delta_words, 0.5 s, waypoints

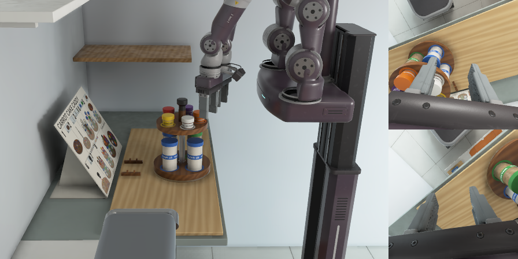R 110 576 1729, -1 100 -1, -46 -1 -89, 54. L 53 508 1417, -2 100 1, -49 0 -87, 54. Base. Camera 798, 0 37 93, 100 -1 0

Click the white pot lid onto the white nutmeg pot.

R right 0 L right 28 down 8 near 32 tipnear 1 B500500500
